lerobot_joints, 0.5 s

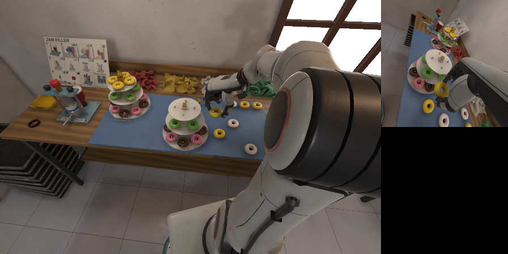R joints 28 -2 118 24 66 -107, 513 -97 204, 0 -1 -100, 78 63 0, 31, tips 21 30 177, 21 102 178, 9 62 97, -14 59 86, -31 57 78. Torso joints 463. Base. Camera 16 138 726, 63 -15 -76, -23 -97 0
{"j1.pos": 28.4, "j2.pos": -2.4, "j3.pos": 118.1, "j4.pos": 23.8, "j5.pos": 65.7, "j6.pos": -107.2, "grip.pos": 23, "thumb_x.pos": 21.0, "thumb_y.pos": 30.0, "thumb_z.pos": 176.9, "index_x.pos": 21.1, "index_y.pos": 102.2, "index_z.pos": 177.8, "middle_x.pos": 9.2, "middle_y.pos": 62.0, "middle_z.pos": 97.4, "ring_x.pos": -14.5, "ring_y.pos": 58.5, "ring_z.pos": 86.4, "little_x.pos": -30.6, "little_y.pos": 56.8, "little_z.pos": 78.3, "t1.pos": 463.0, "forward.pos": 0.0, "left.pos": 0.0, "turn_left.pos": 0.0}

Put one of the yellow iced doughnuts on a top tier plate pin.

{"j1.pos": 15.2, "j2.pos": -3.8, "j3.pos": 112.3, "j4.pos": 19.1, "j5.pos": 71.4, "j6.pos": -101.7, "grip.pos": 11, "thumb_x.pos": 21.2, "thumb_y.pos": 33.4, "thumb_z.pos": 176.5, "index_x.pos": 21.1, "index_y.pos": 100.1, "index_z.pos": 177.7, "middle_x.pos": 9.2, "middle_y.pos": 62.1, "middle_z.pos": 97.3, "ring_x.pos": -14.8, "ring_y.pos": 58.9, "ring_z.pos": 86.3, "little_x.pos": -29.5, "little_y.pos": 56.8, "little_z.pos": 78.6, "t1.pos": 462.9, "forward.pos": 0.0, "left.pos": 0.2, "turn_left.pos": 0.0}
